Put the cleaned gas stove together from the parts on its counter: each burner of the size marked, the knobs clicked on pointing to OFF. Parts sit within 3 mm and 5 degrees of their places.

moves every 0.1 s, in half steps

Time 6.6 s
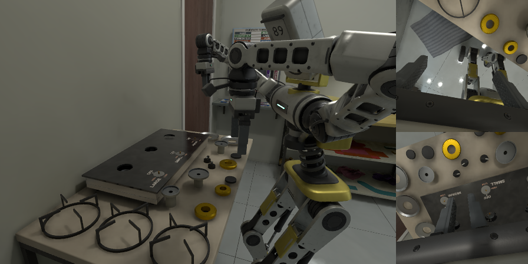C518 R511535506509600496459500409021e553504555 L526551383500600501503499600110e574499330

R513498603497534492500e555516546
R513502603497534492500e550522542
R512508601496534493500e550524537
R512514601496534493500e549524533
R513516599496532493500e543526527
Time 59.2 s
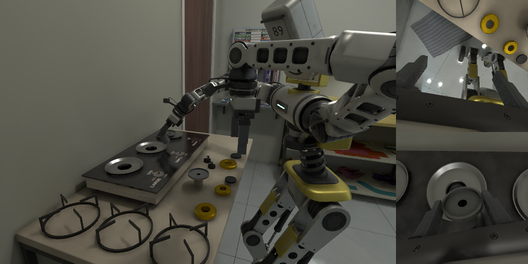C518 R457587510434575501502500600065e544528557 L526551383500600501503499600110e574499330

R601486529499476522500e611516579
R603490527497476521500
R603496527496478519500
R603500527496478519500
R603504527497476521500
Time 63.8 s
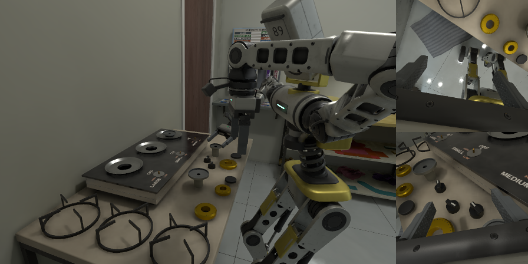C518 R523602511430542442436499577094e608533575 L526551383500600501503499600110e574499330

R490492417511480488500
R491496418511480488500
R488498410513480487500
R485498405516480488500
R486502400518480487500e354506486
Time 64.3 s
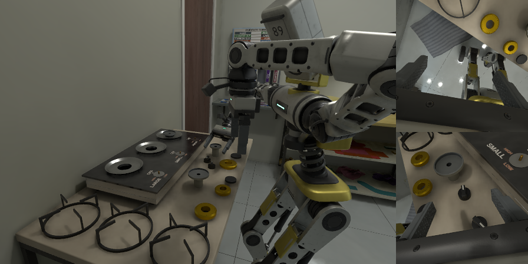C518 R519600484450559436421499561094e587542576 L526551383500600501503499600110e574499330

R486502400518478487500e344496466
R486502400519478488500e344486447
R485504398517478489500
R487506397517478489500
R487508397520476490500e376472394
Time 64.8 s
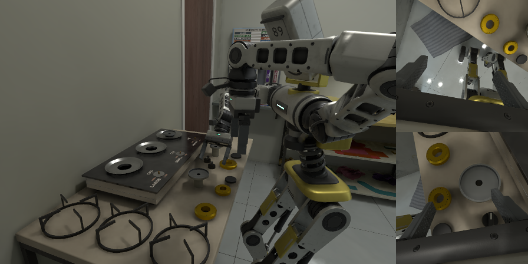C518 R515602456471575440410500543094e545539559 L526551383500600501503499600110e574499330

R486510400521476492500e393464383
R486510400519476493500e413464377
R486512400519478493500e431470376
R485514401520478494500e446480373
R486520403520476494500e459498372
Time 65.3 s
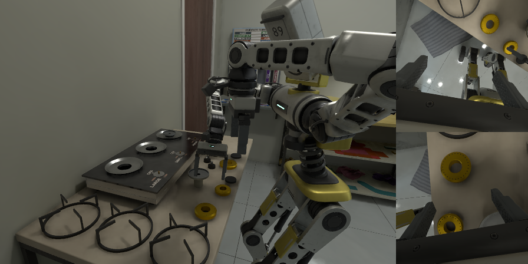C518 R511605428489587452402499521094e522530525 L526551383500600501503499600110e574499330

R487526404518476495500e472512378
R486534407519478497500
R488542420518480498500
R492548446512486500500
R495546473507492500500
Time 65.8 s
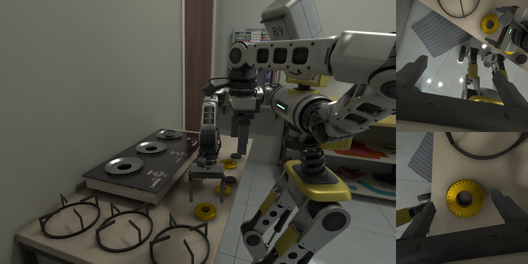C518 R508616407499594465400500504094e519538495 L526551383500600501503499600110e574499330

R497526492
hold
hold
R498512501
R497524499
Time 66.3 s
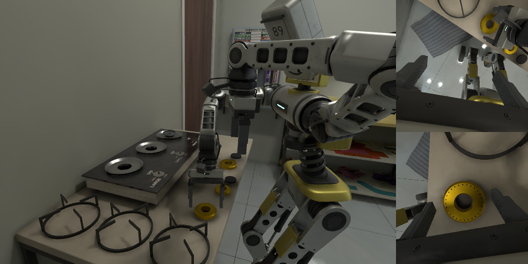C518 R508620407499594465400500503094e519541492 L526551383500600501503499600110e574499330

R499526498
R500520500
R500514500
R500508500
R500504500
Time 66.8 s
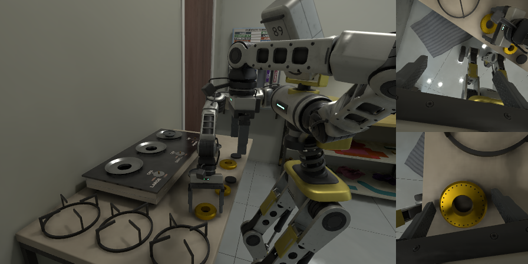C518 R508624407499594465400500503094e519544491 L526551383500600501503499600110e574499330

hold
R500500500501500502475
hold
R500500500
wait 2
R498500501500500500492
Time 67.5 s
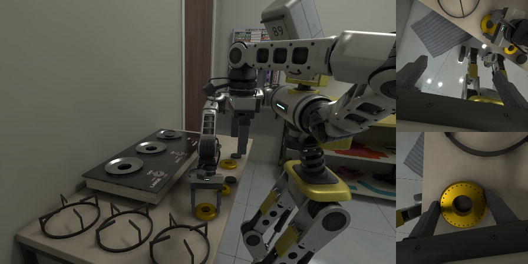C518 R508624407499594466400499503075e519544491 L526551383500600501503499600110e574499330

hold
R500500500
hold
R500496500
R500478500
R498456504498502501500
R486432516500504500500
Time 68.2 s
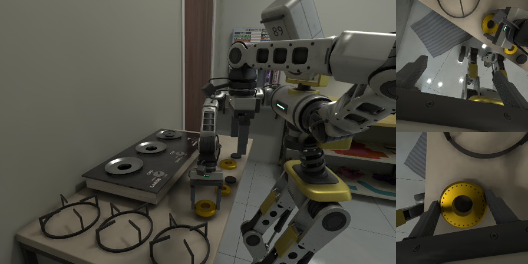C518 R507620407498594465400499504075e519541492 L526551383500600501503499600110e574499330

R476414529500506500500
R464416549500508500500
R454428562500508500500
R449442573500506500500
R446450579500506500500
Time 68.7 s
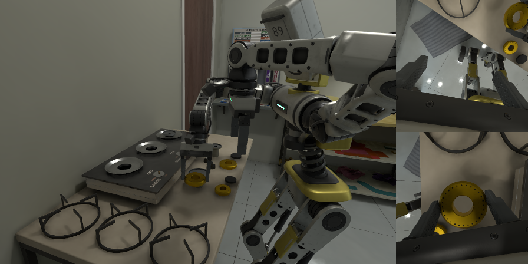C518 R497599421495594466401499510075e519530508 L526551383500600501503499600110e574499330

R445458582500508500500
R446464584500508500500e513482558
R448472590502508499500
R449474591502508499500
R452478592500508500500
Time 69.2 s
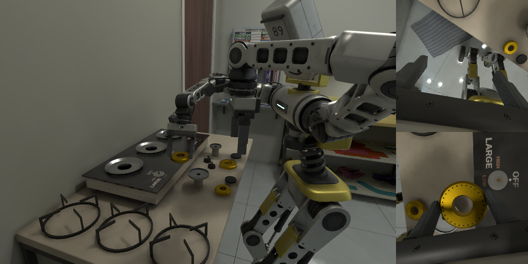C518 R482589446493594466402499518075e523526525 L526551383500600501503499600110e574499330

R454482595500508500500
R455484597500508500500
R458488598500508500500
R463490599500508500500
R464492601500508500500
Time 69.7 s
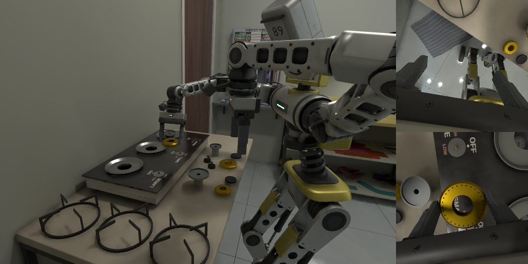C518 R471585470491594466403499524075e529528539 L526551383500600501503499600110e574499330

R467494601500508500500
R471496604502508499500e522500531
R474498604503508501500e520500528
R476500605501506502500e520506528
R481504604500506500500
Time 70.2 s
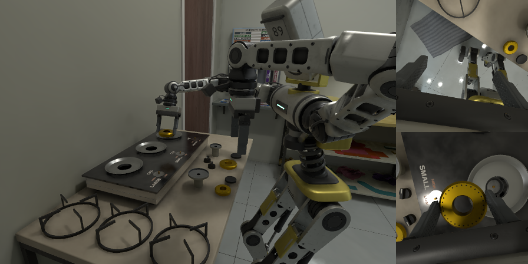C518 R462584502488594467405499532075e535530548 L526551383500600501503499600110e574499330

R484504605500508500500
R488508605500508500500
R491510605500508500500
R494514606500508500500
R496520606500508500500
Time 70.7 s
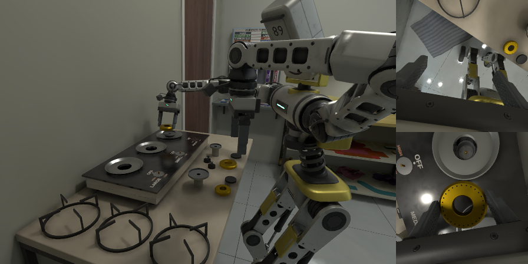C518 R459586528486594468407500538075e538533553 L526551383500600501503499600110e574499330

R499526603503508501500
R502534593503508501500
R503540564
R501542535500502500500
R499526513
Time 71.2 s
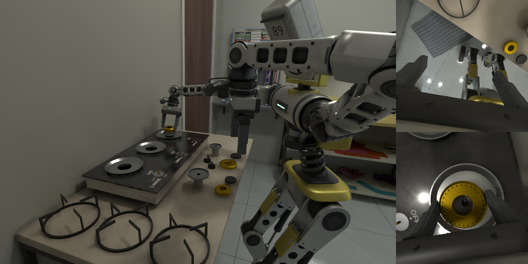C518 R459597552484594469410499543075e537539552 L526551383500600501503499600110e574499330

R499508503
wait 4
R499498498
hold
R499498498
hold
hold
hold
R500502500
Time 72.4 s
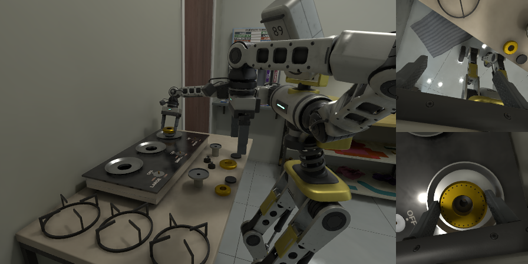C518 R459598553484594469410499544075e537540551 L526551383500600501503499600110e574499330

hold
R500504500
R500504500
R502504499
R502504499
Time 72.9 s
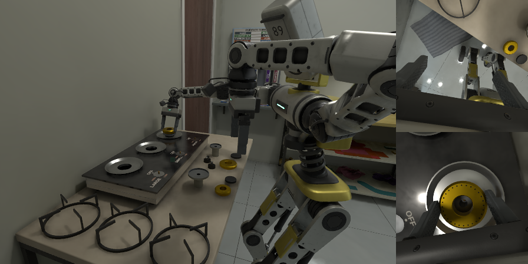C518 R458599552484594469410499544075e537540551 L526551383500600501503499600110e574499330

R501508502
R501510502
R501510502
hold
hold
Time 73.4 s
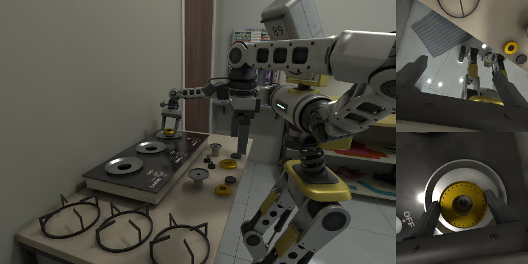C518 R459600553484594469410499544075e537541551 L526551383500600501503499600110e574499330

R499502498500500500517
hold
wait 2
R500498500
hold
hold
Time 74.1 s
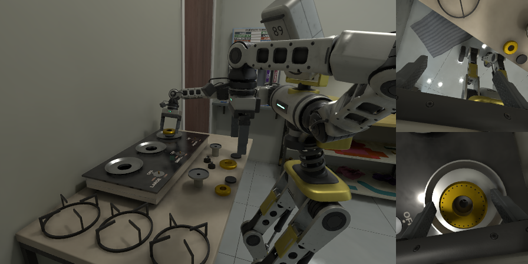C518 R459601552484594469410499544092e537541551 L526551383500600501503499600110e574499330

R500482500
R503464498
R527460490498496501500
R553464483497492502500e562472560
R574470475497488502490
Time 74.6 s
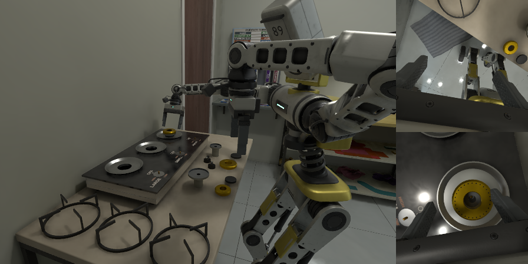C518 R464593550484593468409499541092e544536559 L525551383500600501503499600110e574499330

R590478467496484500500
R602486464493482500500
R606494462493482500500
R606500462494482502500
R606506462494482502500
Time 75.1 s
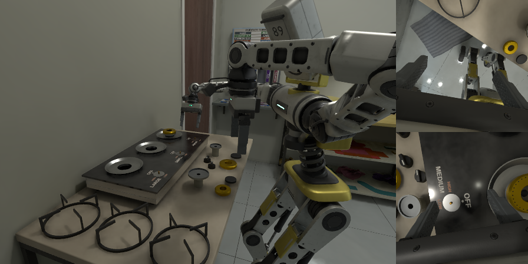C518 R492589541488592461403499526082e569536573 L526551383500600501503499600110e574499330

R607512463493482500500
R605522464494480499500
R601534465494480499500
R593548467492482498500
R574560475493484497500
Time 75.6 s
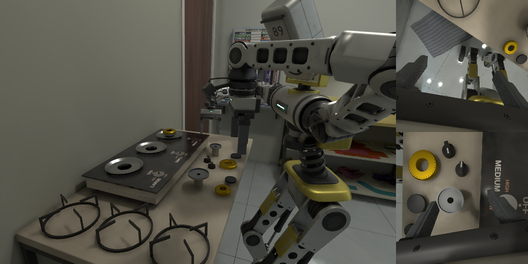C518 R520597531495589455400499509082e591539576 L526551383500600501503499600110e574499330

R543562485497488499500
R519550493497494499500
R506526498
hold
hold
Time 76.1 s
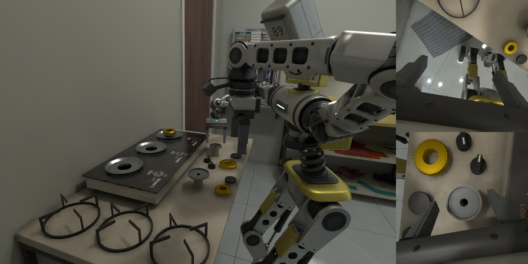C518 R526607529498588453400500503082e593540576 L526551383500600501503499600110e574499330

R500510500
R498522501
R499526503
R501522502
R500516500
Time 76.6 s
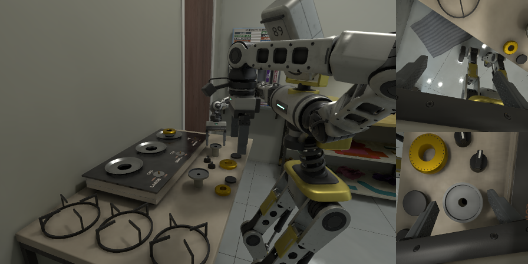C518 R526612529498588453400500504082e592540576 L526551383500600501503499600110e574499330

R500510500
R500504500
hold
R500500500500500500475
hold
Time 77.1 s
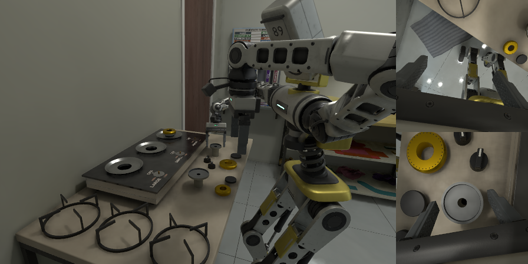C518 R526614529498588453400500503071e591540576 L526551383500600501503499600110e574499330

hold
hold
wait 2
R500478500
R497452499500502500500
R485428495500506500500
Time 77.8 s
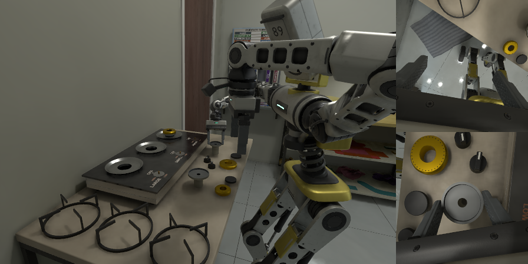C518 R526608529498588453400500504066e593540576 L526551383500600501503499600110e574499330

R473412491500510500500
R455412486500512500500
R437420483500512500500
R421436476500512500500e429484493 Le498500501
R412450473500512500500e419476487
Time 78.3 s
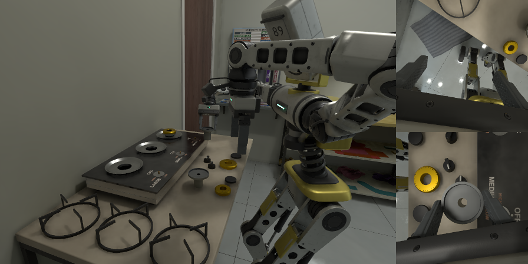C518 R511587524493588453401500515066e583538576 L526551383500600501503499600110e574499330

R405460473498512501500
R402472472498512501500
R399484471501512502500
R398490470501512502500
R398496470501514502500
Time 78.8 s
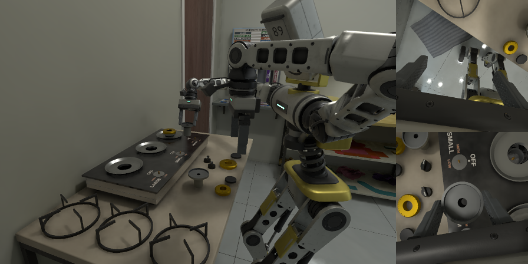C518 R484579516488588454403500526066e558533568 L526551383500600501503499600110e574499330

R399504471500514500500
R399510471498512501500e419494440
R399516471499512503500
R400520473502514503500
R403530474501512502500
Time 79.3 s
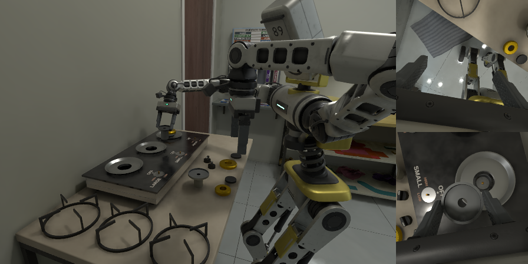C518 R459581509483588456407500536066e536532550 L526551383500600501503499600110e574499330

R414548476501510502500
R432562482501510502500
R461564491
R488556500
R499534506
